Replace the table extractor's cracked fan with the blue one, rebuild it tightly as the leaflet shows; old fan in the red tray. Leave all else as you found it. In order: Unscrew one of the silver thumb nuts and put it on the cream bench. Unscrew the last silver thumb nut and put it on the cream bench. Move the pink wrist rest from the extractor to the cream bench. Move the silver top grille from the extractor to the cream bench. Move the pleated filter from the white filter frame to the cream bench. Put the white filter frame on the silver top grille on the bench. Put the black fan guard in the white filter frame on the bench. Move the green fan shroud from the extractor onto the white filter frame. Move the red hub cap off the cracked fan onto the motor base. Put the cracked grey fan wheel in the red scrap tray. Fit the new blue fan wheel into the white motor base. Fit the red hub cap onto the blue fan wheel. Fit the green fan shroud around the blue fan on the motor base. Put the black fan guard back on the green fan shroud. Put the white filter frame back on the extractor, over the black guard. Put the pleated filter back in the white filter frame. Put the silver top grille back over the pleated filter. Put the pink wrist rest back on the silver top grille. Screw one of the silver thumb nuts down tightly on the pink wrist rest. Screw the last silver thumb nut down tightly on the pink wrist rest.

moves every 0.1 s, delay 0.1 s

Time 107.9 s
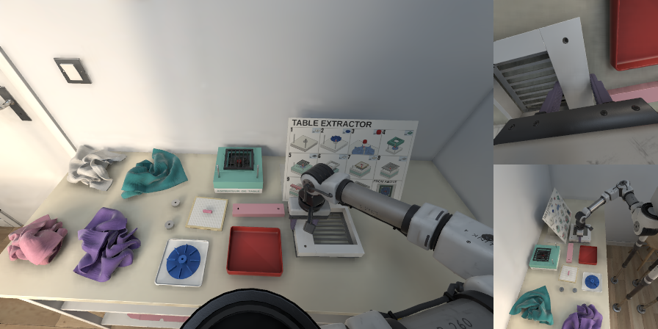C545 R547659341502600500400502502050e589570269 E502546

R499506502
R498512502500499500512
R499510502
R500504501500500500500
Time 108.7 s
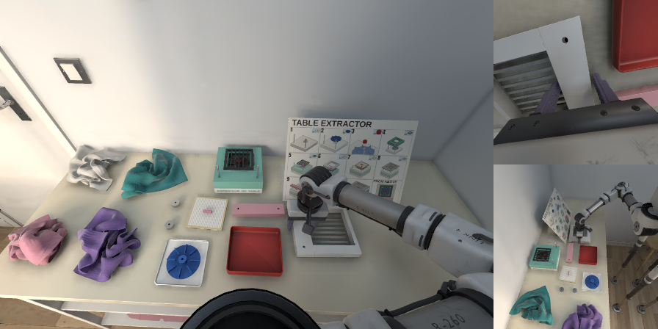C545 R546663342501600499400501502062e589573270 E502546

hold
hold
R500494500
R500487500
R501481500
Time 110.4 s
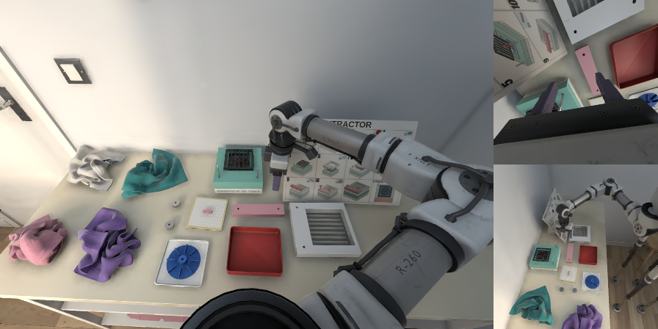C545 R524631370501600499489499401072e576562298 E502546

R467489543501446500500
R467494543501446500500
R467499543501447500500
R469509540501449501500
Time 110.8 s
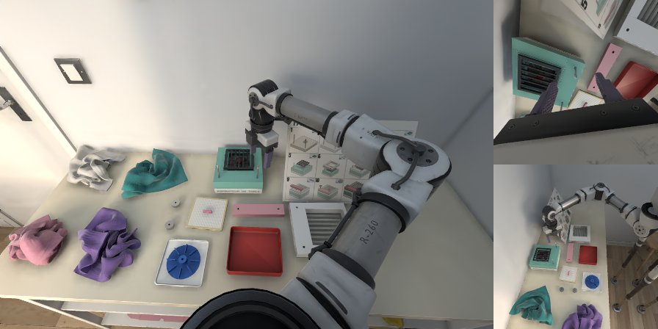C545 R511626388501600500561499420072e563564315 E502546

R472519536501451501500
R475530532501455500500
R478534529501462500500
R484532521501476500500
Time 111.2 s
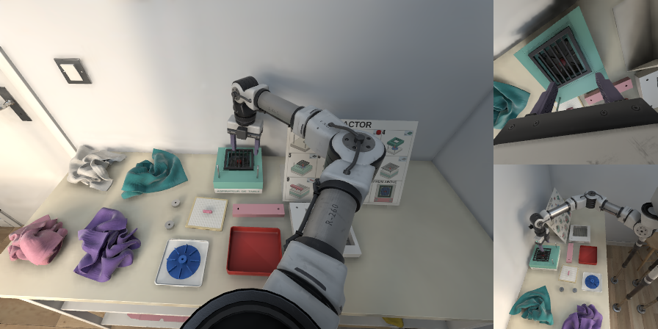C545 R498634404500600500599500484072e544573329 E502546

R492524512
R497513505
hold
R500501500
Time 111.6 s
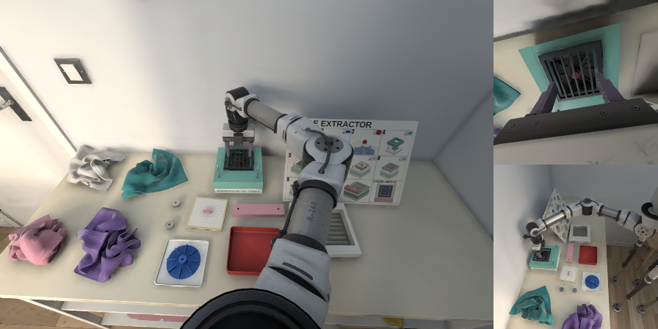C545 R494642409500600500600500498072e540576331 E502546

hold
hold
hold
R500505500
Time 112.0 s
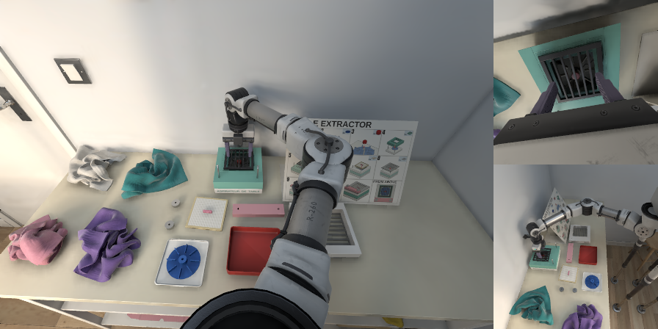C545 R494643409500600501600500498072e540576331 E502546

R500510500
R500514500
R500513500
R500508500
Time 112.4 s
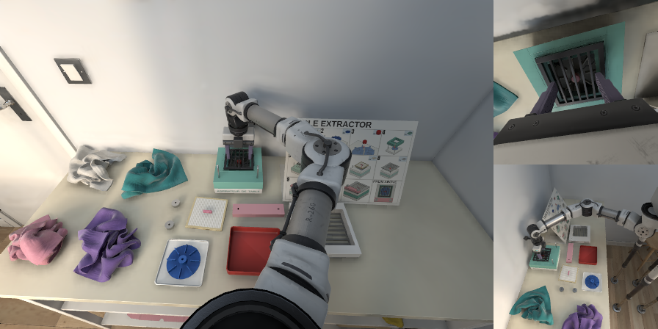C545 R494647409500600501600500498072e540578331 E502546

hold
hold
R500500499499500500484
hold
R500500500500500500500
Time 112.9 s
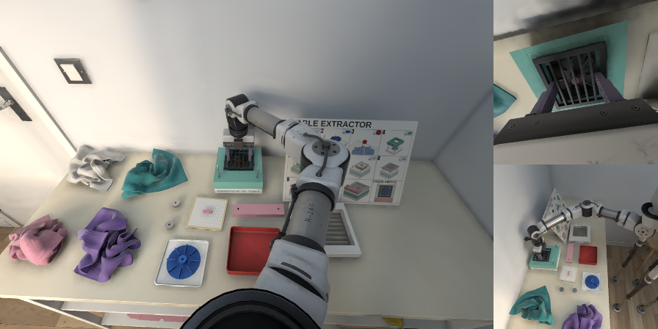C545 R494648409500600500600500498072e539579331 E502546

hold
hold
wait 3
R500493500
R500484500500501500500
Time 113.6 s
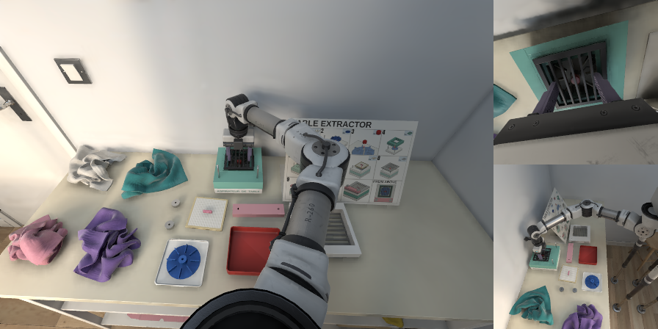C545 R494648409500600500600500498067e539579331 E502546

R503467498500508500500
R507454494500515499500
R514448488500519499500
R521450482500520500500
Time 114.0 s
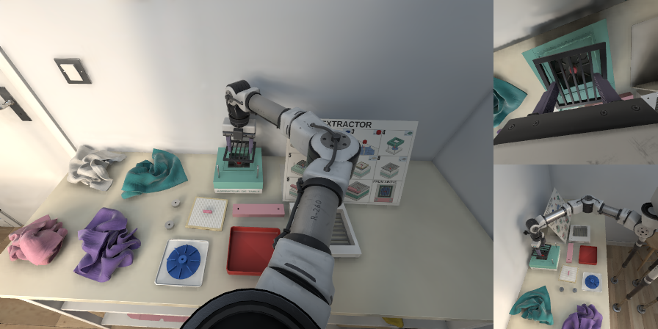C545 R496634407501600501599499484067e542573330 E502546

R528455476500521500500
R533461471499521500500
R537468467499520500500
R540474464499520500500
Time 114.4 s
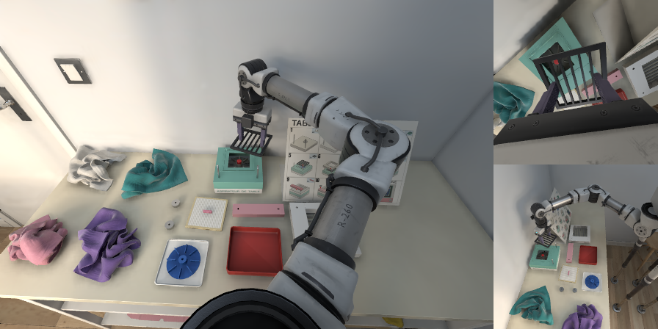C545 R510615395501600501588500453067e557560319 E502546

R542481463499521500500
R543487461499521500500
R544496461500521500500
R543504461500521500500
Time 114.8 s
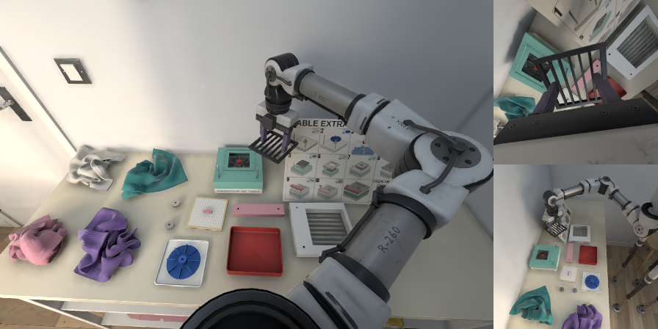C545 R527609380501600501571500430067e572555302 E502546

R542513462500521500500
R540520463499520500500
R538528465499520501500
R536532467500520501500
